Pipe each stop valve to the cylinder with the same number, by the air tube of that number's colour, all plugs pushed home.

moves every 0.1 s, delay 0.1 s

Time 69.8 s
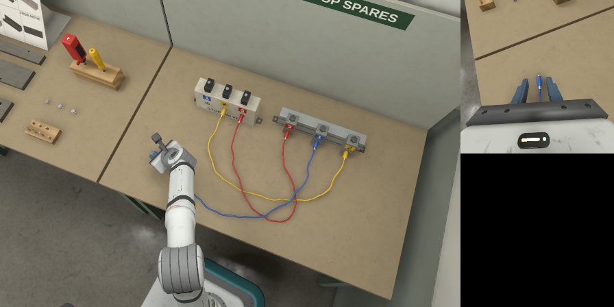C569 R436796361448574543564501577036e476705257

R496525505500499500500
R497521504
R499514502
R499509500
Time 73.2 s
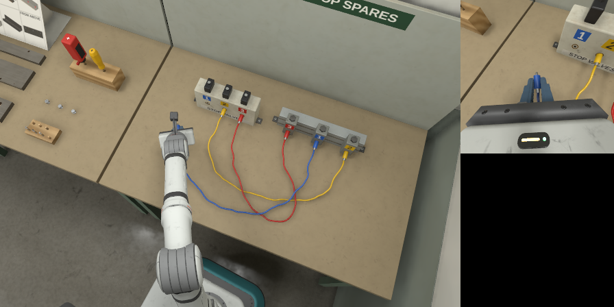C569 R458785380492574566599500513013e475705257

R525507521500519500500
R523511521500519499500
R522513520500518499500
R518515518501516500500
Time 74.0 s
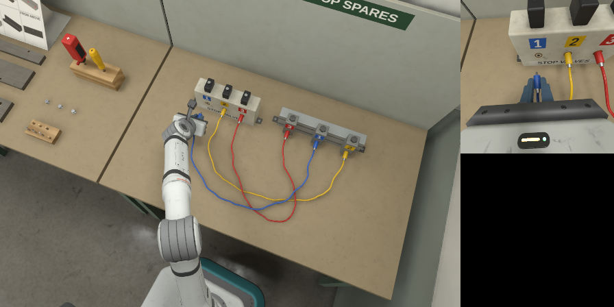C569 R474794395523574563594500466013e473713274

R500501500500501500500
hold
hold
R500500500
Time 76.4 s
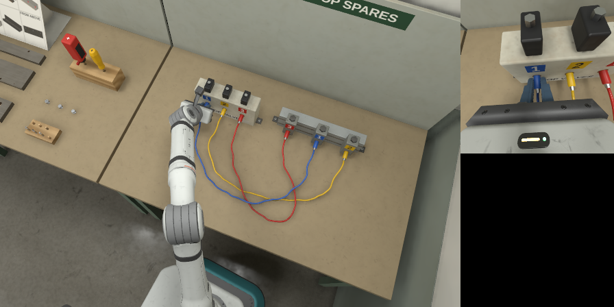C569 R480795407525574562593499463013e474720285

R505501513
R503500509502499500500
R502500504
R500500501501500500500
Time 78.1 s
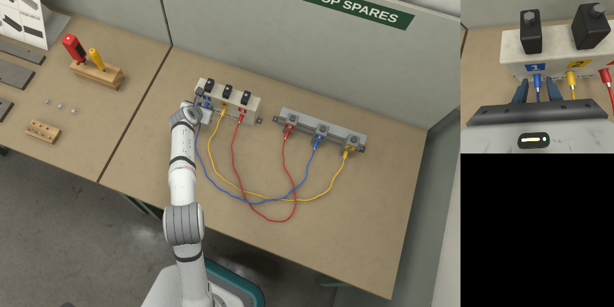C569 R479795407524574562593500464036e474719283

R495481488
R491469478
R488464471
R486461466
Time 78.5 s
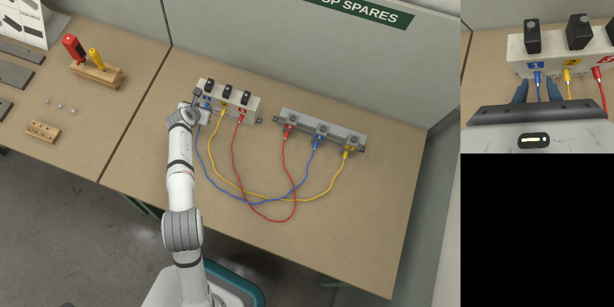C569 R478788402524574562593501464036e474715278

R486463464
R487468466
R489474471499500500500
R492482479
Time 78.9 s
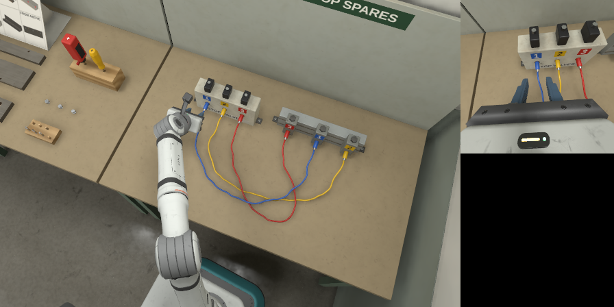C569 R472773388524574563593501464036e473707262

R495489487
R498495494
hold
hold
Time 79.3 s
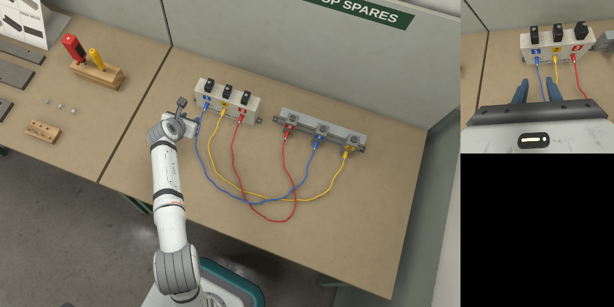C569 R470768381524575562593500464036e474704256

hold
hold
hold
hold
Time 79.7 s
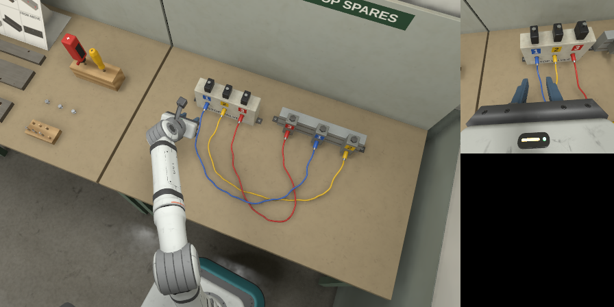C569 R470768381524575562593500464036e474704256

hold
hold
hold
hold
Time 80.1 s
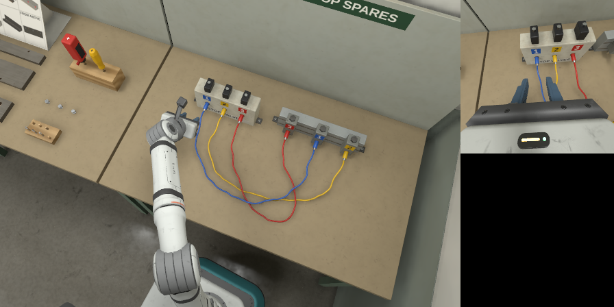C569 R470768381524575562593500464036e474704256

done
